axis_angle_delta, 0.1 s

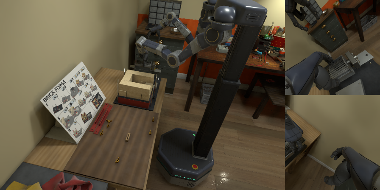R 460 -384 263, 0 0 -100, 100 0 0, 64, tips 15 7 125, 24 86 125, 6 86 125, -10 40 66, -21 39 59. L 489 -186 138, 0 1 -100, 0 100 1, 59, tips 15 -14 125, 23 -89 128, 6 -88 125, -10 -43 56, -22 -42 51. Base. Camera 278 1178 832, 12 -80 -59, -98 -20 8

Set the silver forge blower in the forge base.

right position: 0.0 0.0 0.0; gripper: 6.4; thumb: 0.0 0.0 0.0; index: 0.0 0.0 0.0; middle: 0.0 0.0 0.0; ring: 0.0 0.0 0.0; little: 0.0 0.0 -0.1
left position: 0.1 0.2 -1.9; rotation: -0.68 -0.70 0.21 0.5; gripper: 4.5; thumb: 0.2 -4.5 -1.5; index: -0.1 1.5 0.0; middle: -0.1 3.2 -0.8; ring: 0.0 0.0 0.0; little: 0.0 0.0 0.0
base: 0.0 0.0 0.0
